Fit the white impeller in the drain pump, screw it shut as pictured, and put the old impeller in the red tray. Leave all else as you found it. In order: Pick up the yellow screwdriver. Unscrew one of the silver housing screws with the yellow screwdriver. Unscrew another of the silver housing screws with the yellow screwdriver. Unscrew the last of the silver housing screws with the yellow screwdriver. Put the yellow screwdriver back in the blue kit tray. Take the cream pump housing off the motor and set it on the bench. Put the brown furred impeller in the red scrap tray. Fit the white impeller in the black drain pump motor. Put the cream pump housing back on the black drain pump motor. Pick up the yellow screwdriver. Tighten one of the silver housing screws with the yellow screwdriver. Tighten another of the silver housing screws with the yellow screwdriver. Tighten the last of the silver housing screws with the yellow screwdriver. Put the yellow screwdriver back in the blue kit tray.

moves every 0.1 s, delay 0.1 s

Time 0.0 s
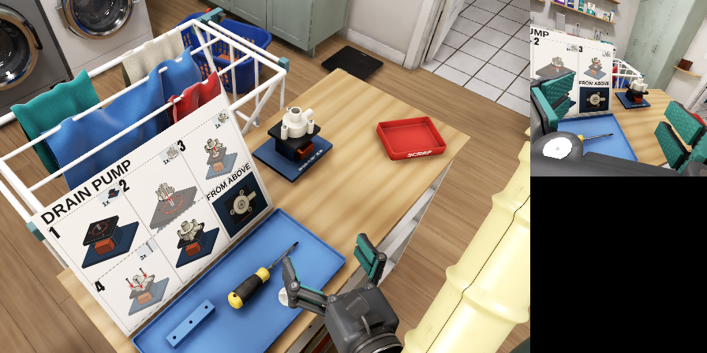C550 R527641326467514593594502533112e599544334

hold
R500499500
R500496500e500496500
R500493500e499492500
R500490499e499489500
R500486499e500486500
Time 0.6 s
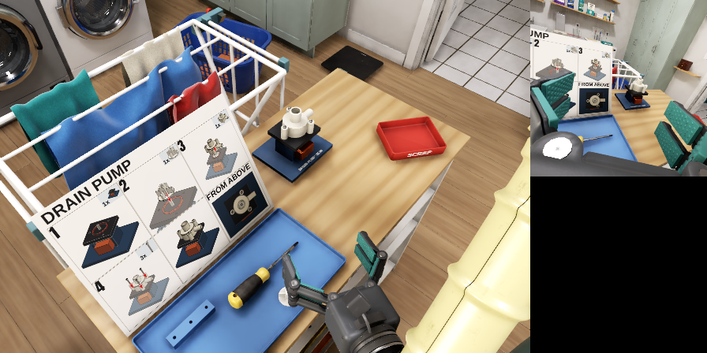C550 R527639326467514593594502533112e599542334

R500482500e500482500
R501479500e500479500
R500477500e501478501
R500474500e503477501
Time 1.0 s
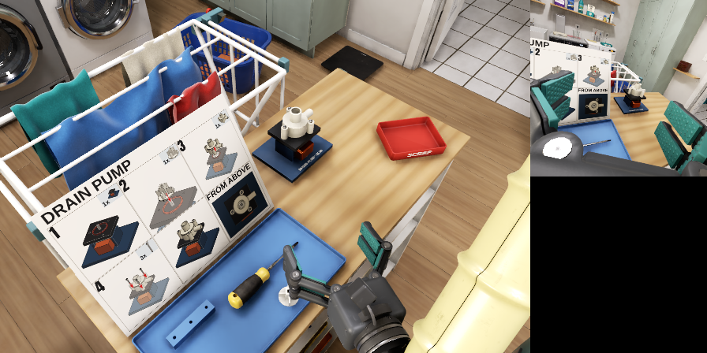C550 R527631326467514593594502533112e599534334

R500474500e503477501
R500476500e502478500
R500479500e500479500
R500480500e499479500
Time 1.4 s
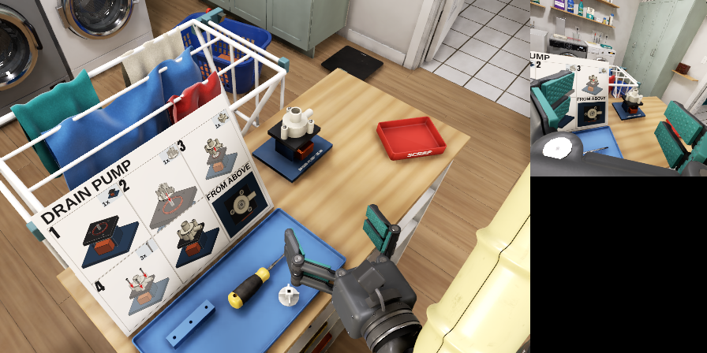C550 R527620326467514593594502533112e600524335

R500480500e499479499
R500479500e500479500
R500478500e501479500
R500479500e500480500
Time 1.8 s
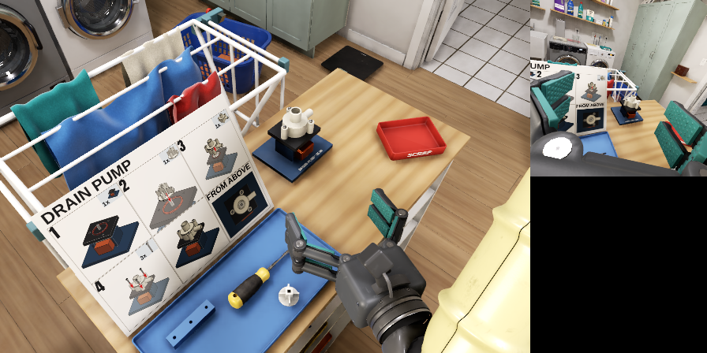C550 R527611326467514593594502533112e600515335

R500481500e499480500
R500480500e500480500
R500480500e500480500
R500480499e500480500
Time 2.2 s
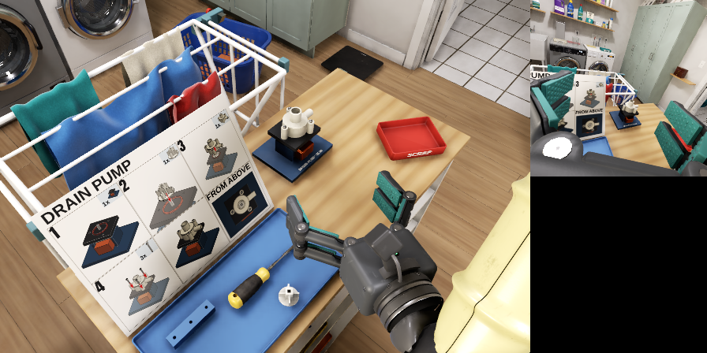C550 R527602326467514593594502533112e600506335

R500481499e499480499
R500479500e500479500
R500479500e500479500
R501479500e501479500
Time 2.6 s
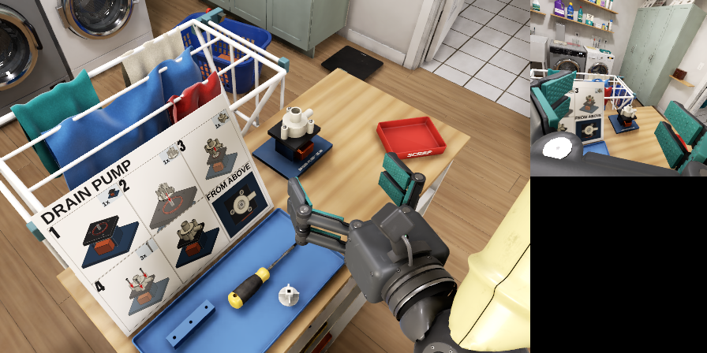C550 R526593326467514593594502533112e600497335

R500480500e500480500
R500480500e499480500
R500480500e499479500
R500479500e500479500
